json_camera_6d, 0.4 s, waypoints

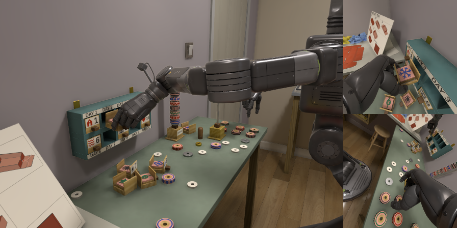R 413 -5 1272, 1 96 29, -73 21 -65, 45, tips 15 6 124, 15 88 125, 6 44 74, -10 40 66, -21 39 59. L -169 35 847, -50 69 53, 52 -25 82, 35, tips 15 -12 124, 15 -79 126, 7 -45 63, -11 -43 56, -22 -42 51. Base. Camera 499, -1 -96 -29
{"right": {"position": [0.413, -0.005, 1.272], "rotation": [0.686, 0.203, -0.698, -0.727, 0.210, -0.654], "gripper": 0.045, "thumb": [0.015, 0.006, 0.124], "index": [0.015, 0.088, 0.125], "middle": [0.006, 0.044, 0.074], "ring": [-0.010, 0.040, 0.066], "little": [-0.021, 0.039, 0.059]}, "left": {"position": [-0.169, 0.035, 0.847], "rotation": [-0.689, -0.685, 0.237, 0.524, -0.246, 0.815], "gripper": 0.035, "thumb": [0.015, -0.012, 0.124], "index": [0.015, -0.079, 0.126], "middle": [0.007, -0.045, 0.063], "ring": [-0.011, -0.043, 0.056], "little": [-0.022, -0.042, 0.051]}, "base": [0.000, 0.000, 0.000]}

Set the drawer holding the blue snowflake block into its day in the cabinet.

{"right": {"position": [0.414, -0.005, 1.271], "rotation": [0.688, 0.208, -0.695, -0.726, 0.210, -0.655], "gripper": 0.045, "thumb": [0.015, 0.006, 0.124], "index": [0.015, 0.088, 0.125], "middle": [0.006, 0.044, 0.074], "ring": [-0.010, 0.039, 0.065], "little": [-0.021, 0.039, 0.059]}, "left": {"position": [-0.173, 0.035, 0.849], "rotation": [-0.693, -0.683, 0.232, 0.517, -0.247, 0.819], "gripper": 0.020, "thumb": [0.017, -0.037, 0.120], "index": [0.017, -0.056, 0.121], "middle": [0.007, -0.044, 0.064], "ring": [-0.011, -0.043, 0.055], "little": [-0.022, -0.042, 0.051]}, "base": [0.000, 0.000, 0.000]}
